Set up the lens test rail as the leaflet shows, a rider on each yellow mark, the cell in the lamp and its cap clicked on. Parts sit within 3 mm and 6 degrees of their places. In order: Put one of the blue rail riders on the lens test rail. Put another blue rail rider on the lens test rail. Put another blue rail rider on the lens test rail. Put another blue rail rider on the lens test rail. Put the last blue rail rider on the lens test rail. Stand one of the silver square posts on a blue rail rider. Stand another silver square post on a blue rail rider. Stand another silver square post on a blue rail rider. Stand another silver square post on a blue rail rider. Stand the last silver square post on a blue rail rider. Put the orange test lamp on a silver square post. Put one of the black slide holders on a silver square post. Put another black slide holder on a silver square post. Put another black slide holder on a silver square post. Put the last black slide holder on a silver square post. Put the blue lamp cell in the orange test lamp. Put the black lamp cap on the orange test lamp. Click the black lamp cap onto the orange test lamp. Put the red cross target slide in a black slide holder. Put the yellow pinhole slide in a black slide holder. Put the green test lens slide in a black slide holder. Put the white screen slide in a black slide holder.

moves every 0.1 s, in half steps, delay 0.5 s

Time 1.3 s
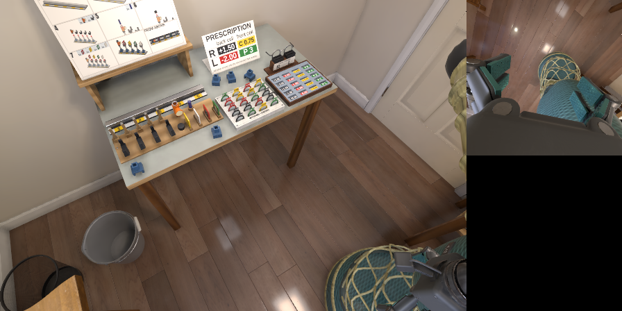C559 R582635255500600500571501570112e635590363

hold
B500500503
B500500512
B500500525
B500500537
R499500496 B500500547
B500500557
B500500565
B500500572
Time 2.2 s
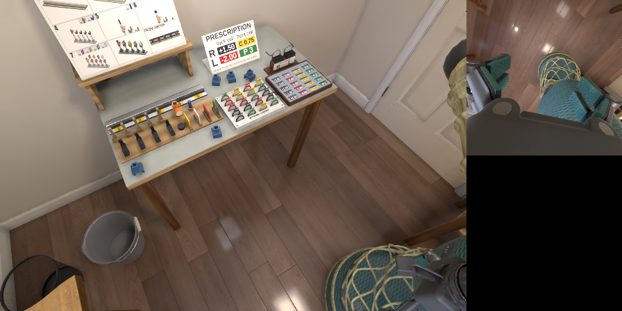C559 R582635252500600499570501572112e633590363

B500500576
B500500577
B500500577
B500500575
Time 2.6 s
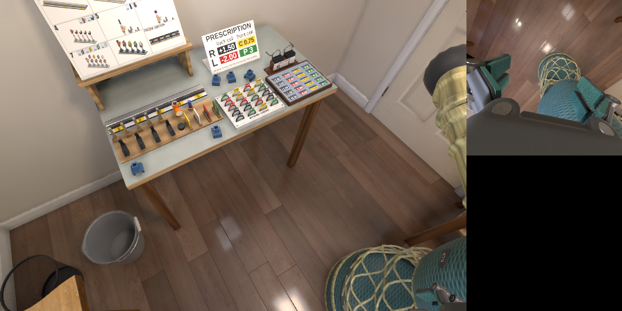C559 R583635236500600499558501581112e618590353

B500500571
B500500565
B500500558
B500500548
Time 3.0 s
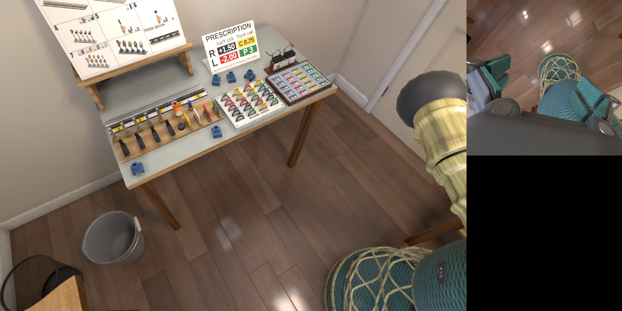C559 R589635211500600500538501592112e597590334

B500500537
B500500526
B500500513
R499500502 B502500503
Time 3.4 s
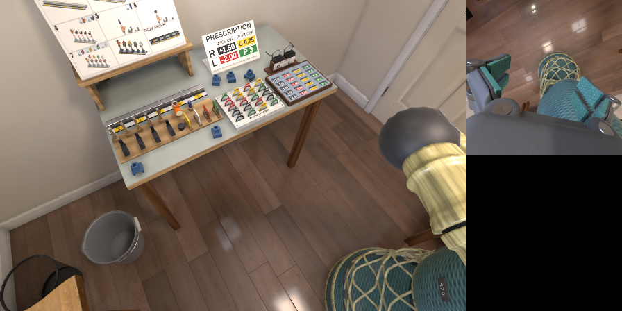C559 R599635191500600500518500598112e581590312

B508500498
B517500496
B525500494
B533500493
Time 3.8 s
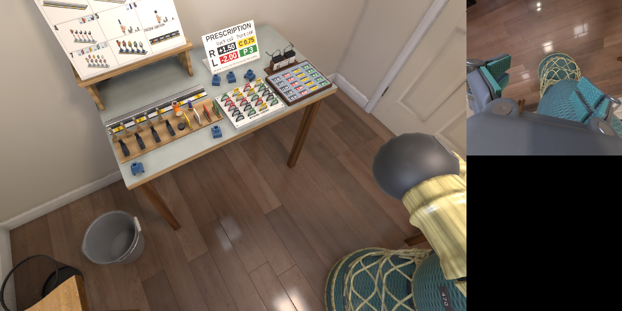C559 R605635181500600500508500600112e574590298

B541500491
B547500490
B553499489
B558499488
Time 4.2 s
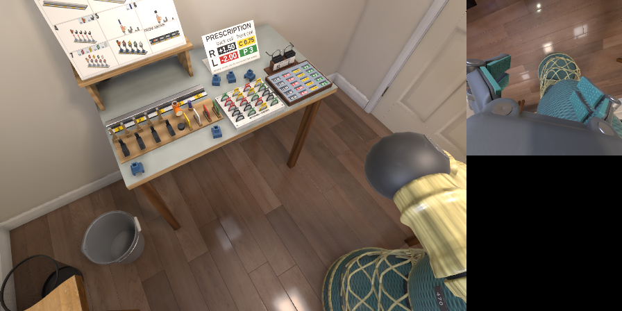C559 R600635183500600499509501600112e570590299

B563499489
B567499488
B570499487
B571499487
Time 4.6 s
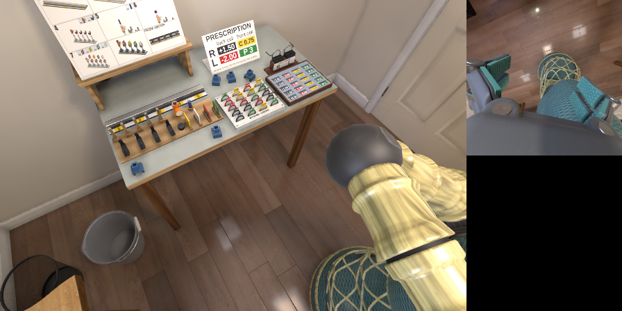C559 R579635187500600499511501599112e554590303

B571499487
B571499486
B569499487
B566499487
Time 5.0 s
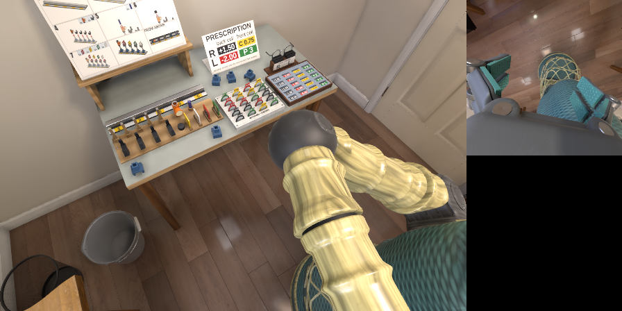C559 R550635194500600500515501599112e530590311

B563499488
B558499489
B553500491
B546500492
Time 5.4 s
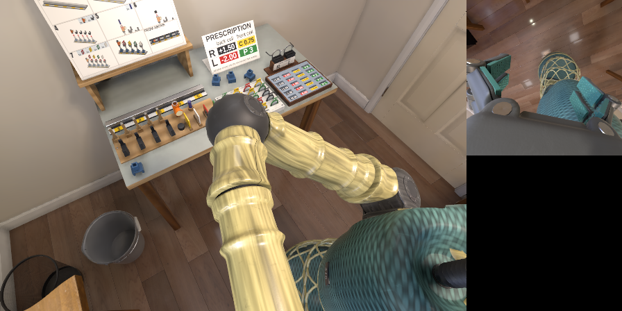C559 R517635204500600499519501598112e502590321

B539500492
B532500493
B524500495
B516500496
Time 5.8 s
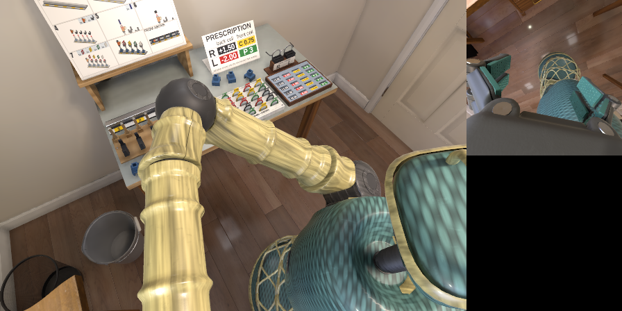C559 R489635213500600499523501597112e478590331

hold
hold
hold
hold
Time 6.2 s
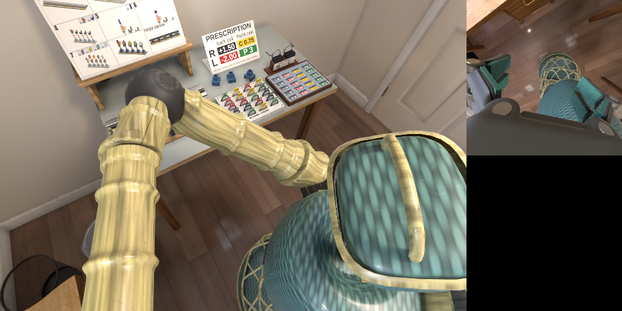C559 R472635219500600499525501597112e462590338

hold
hold
R497496511500502500500
R488494528500504500491
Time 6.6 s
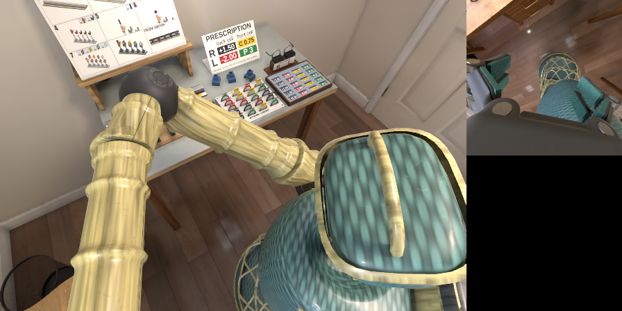C559 R470635220500600499525501597112e459590340

R478502555500508500500
R469514575500512500485
R462522589500516500500
R459526596500518500490
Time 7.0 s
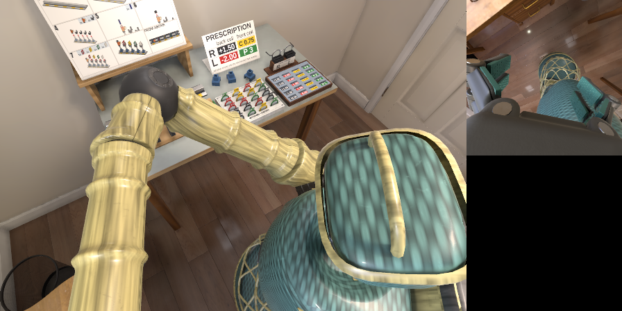C559 R470635220500600499525501597112e459590340

R461528596500518500500
R461530596502518500490
R461530594502518500500
R461532594502518500489
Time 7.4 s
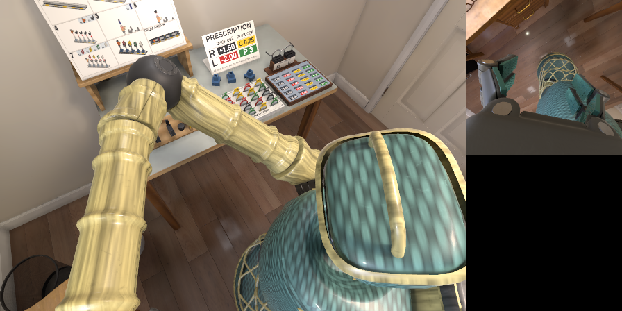C559 R464636233500600499532501595096e459592351

R461534594502520500500
R461534594502520500490
R461532594500520500500
R461534594500520500489
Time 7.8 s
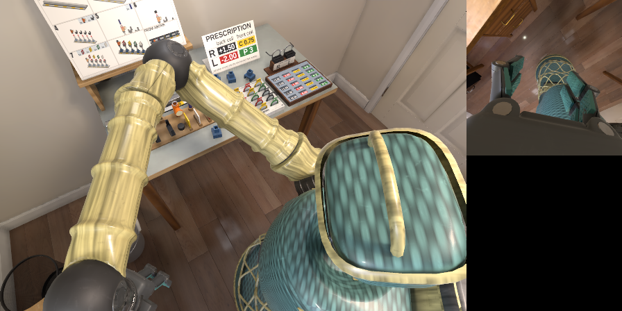C559 R455643254500600499545501589078e462597371

R461534594502520500500e532538573
R462534591502520500489e533538568
R460536592502520500500e536536565
R461536594500520502494e540534562
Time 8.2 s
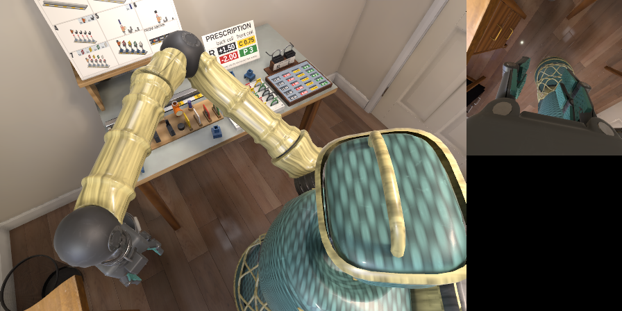C559 R446650274500600499557500582060e467604390

R460536592500520502500e539536559
R462536591502520500500
R462534591502520500500
R460534592500520502500
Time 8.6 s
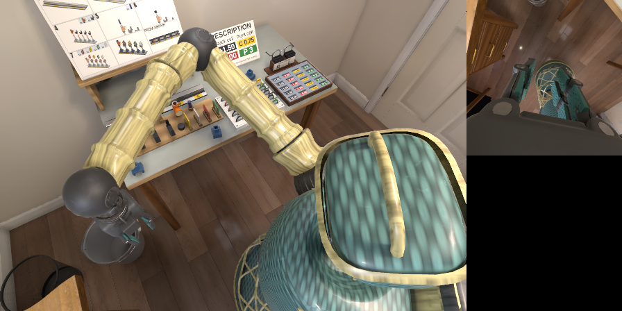C559 R438658294501600499569500572040e475612407

R461536594500518502500
R462538591502518500500
R460536592502518500500e531536536
R460536590500516502500
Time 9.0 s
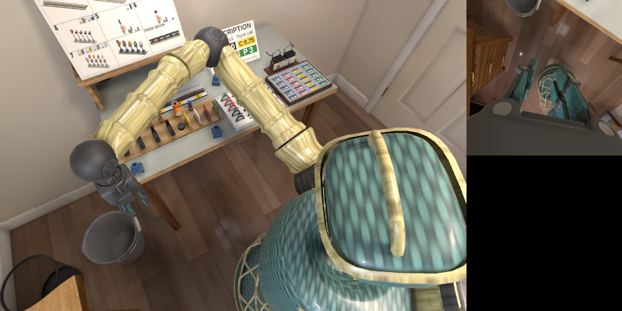C559 R429666315501600499579500561036e483620420

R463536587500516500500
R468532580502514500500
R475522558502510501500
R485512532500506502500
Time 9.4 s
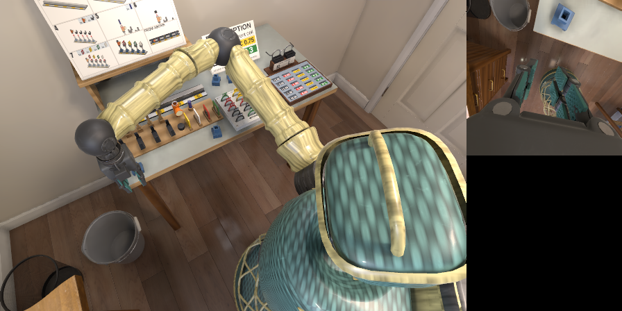C559 R420674335501600499587500549036e492627430

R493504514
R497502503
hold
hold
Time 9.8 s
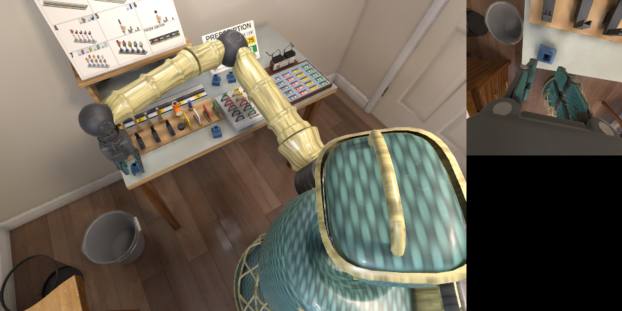C559 R412681353501600499592500539036e498634436

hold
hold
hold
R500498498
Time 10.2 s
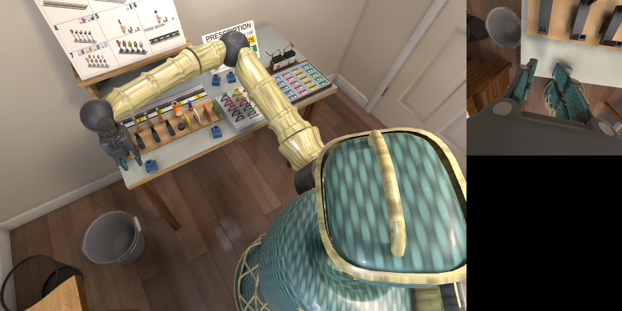C559 R411682357500600499593500537036e500635438

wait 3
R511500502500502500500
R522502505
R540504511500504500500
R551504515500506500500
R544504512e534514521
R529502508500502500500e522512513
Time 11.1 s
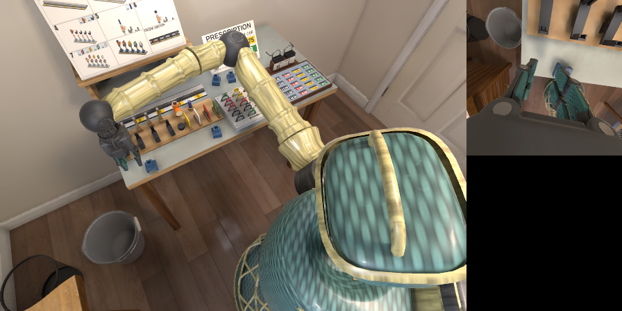C559 R411682356500600499593500537036e500635438

R513502503
hold
hold
hold
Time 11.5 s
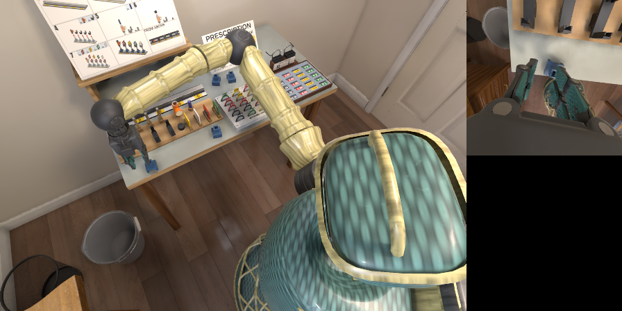C559 R418683359500600499594501534036e506635441

hold
hold
R500514500
R500528502
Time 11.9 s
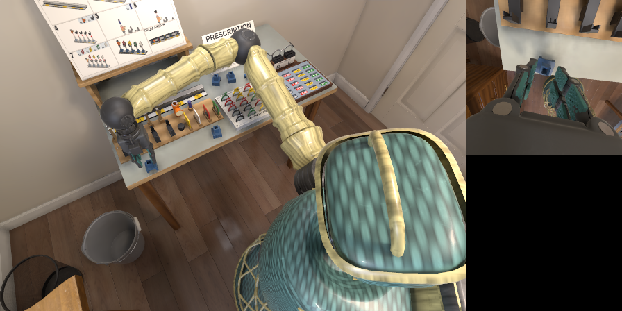C559 R422683360499600499594501534036e509637443

R500536502
R500536500
R500526498
R500514498
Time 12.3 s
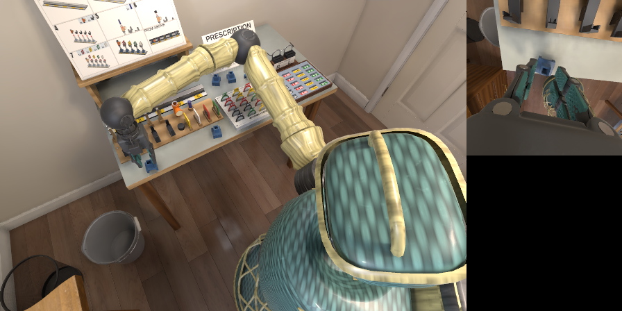C559 R422683360500600499594501534036e509637443

hold
hold
R501498498500500502464
hold
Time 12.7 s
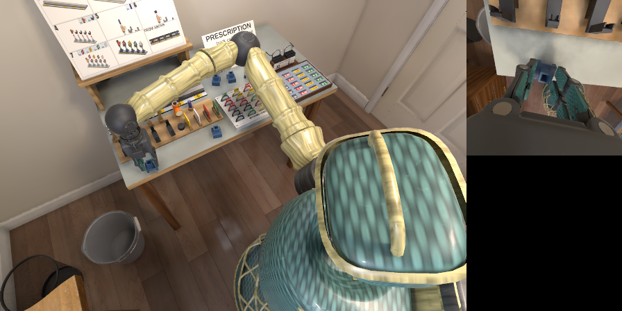C559 R422691360500600499594501534036e510639444

R500500500500500500500
hold
hold
hold
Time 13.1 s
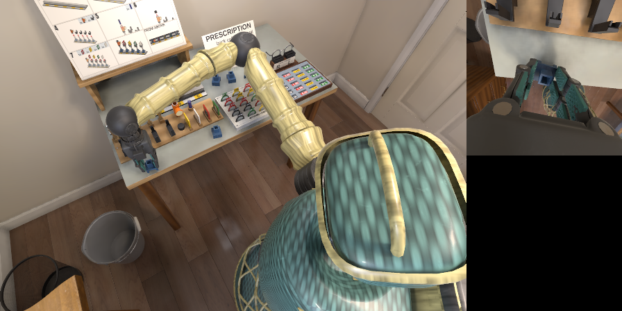C559 R422692360499600499594501534036e509640444

hold
hold
hold
hold
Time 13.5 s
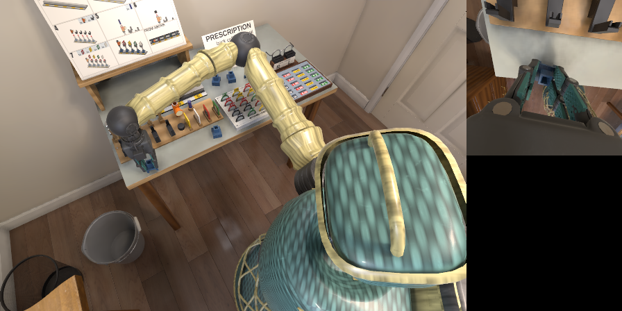C559 R422692360499600499594501534020e510640444

R500486498
R500474498
R500468500
R500466502500502500500
R494454516500514500500
R487444532500526500500e510482500
R481446550500532500500e513490503
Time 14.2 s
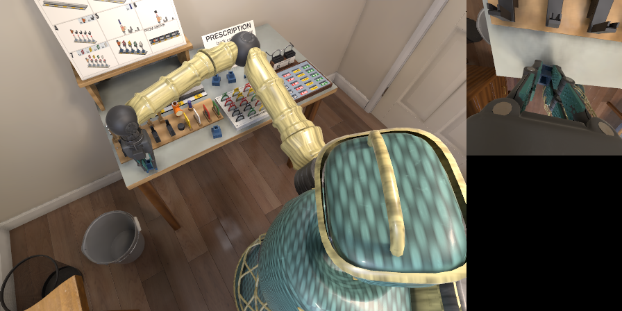C559 R422690360499600499594501534019e510640444

R475454559502534500500
R474462564502536500500
R474468564500538500500
R476474563500538500500
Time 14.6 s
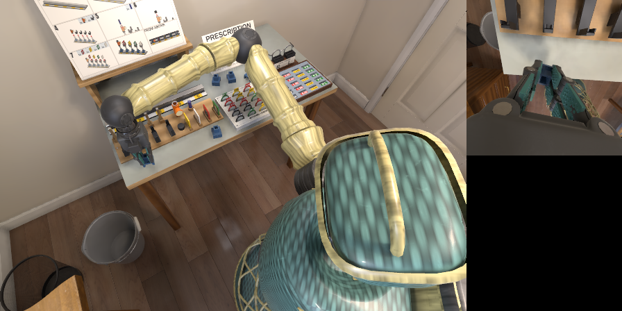C559 R421682363499600499596501527019e511636444

R476476563502536500500
R474480562502536500500
R474482562502536501500
R476486561502536501500
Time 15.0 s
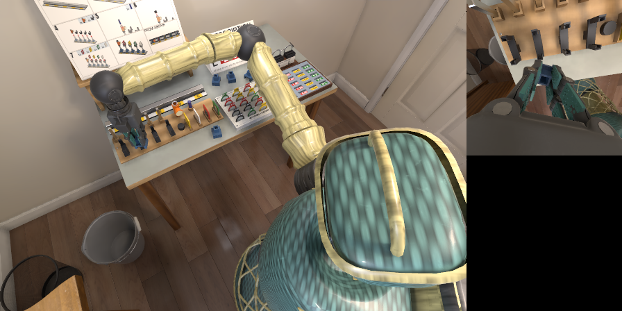C559 R416672375499600499600501501019e513634444

R476490561500536500500e500506502
R474494564500538500500
R473500566502536500500
R474504564502536501500
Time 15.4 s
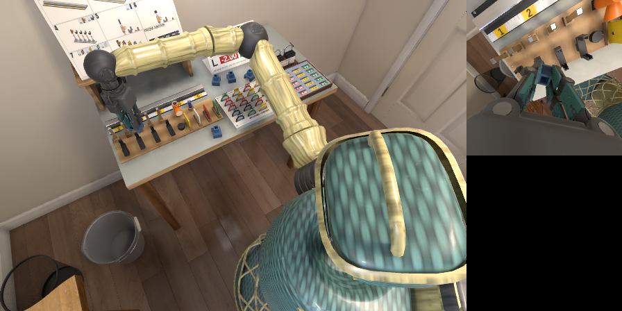C559 R410668389500600499596500473019e516632445

R474514562502536501500
R474528562502536500500
R475540558500536500500
R482556543500536502500
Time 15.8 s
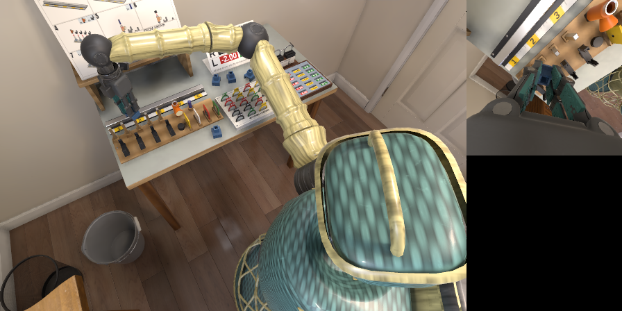C559 R405666404500600499585500448019e516632445

R489564531502534501500
R494552516502524500500
R497536505500516500500
R500516498
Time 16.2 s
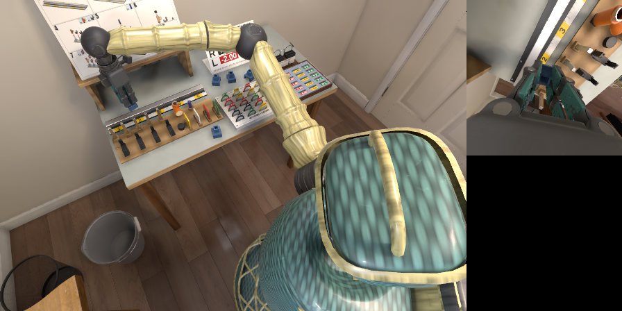C559 R399670417500600499568499427019e515633445

R501504498
hold
hold
hold
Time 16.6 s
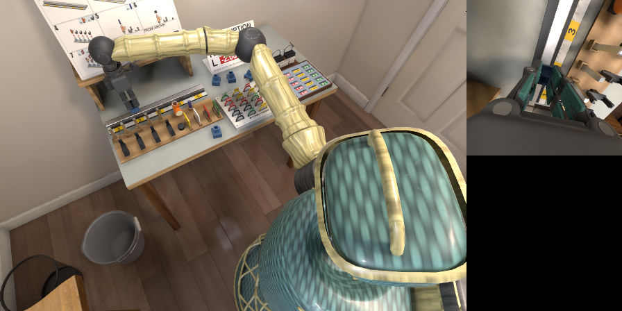C559 R396682424500600499551499414019e515637446

R500502500
R500508500500500502500
R500514498
R500518498
R500516500
R500512500
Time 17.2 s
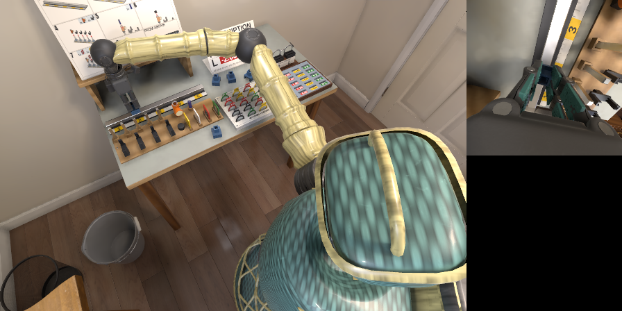C559 R397684423499600499549500413019e515638446

R500510500
R500508498
Re500510502
R501500498
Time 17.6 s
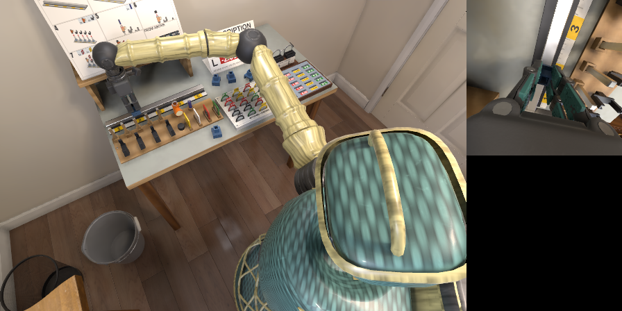C559 R396687423499600499549500413019e515639446

hold
hold
R500498498500500500512
hold
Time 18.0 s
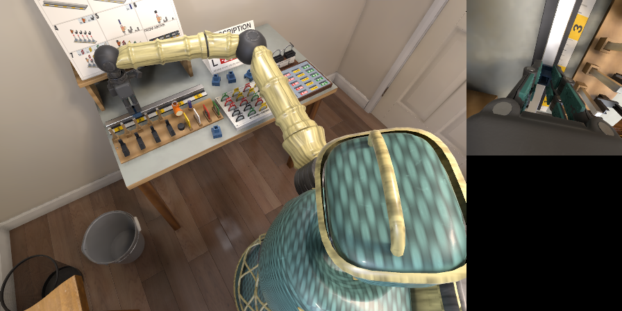C559 R396690424499600499549500413019e515640447

hold
hold
hold
hold
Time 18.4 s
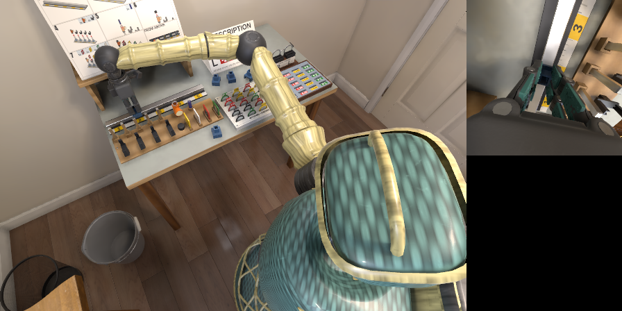C559 R396690424499600499549500413019e515641447

R500488500
R500476500
R501474498
R504476499500498500500
R523476509500492500500
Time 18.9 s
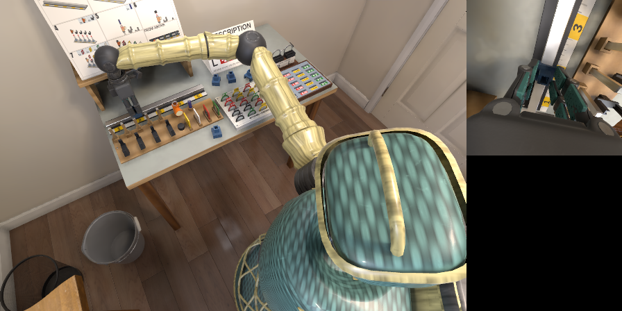C559 R396690423499600499549500413032e515641447

R546474522500486500500
R572478532500480500500
R587484537500474500503
R594490539500472500500
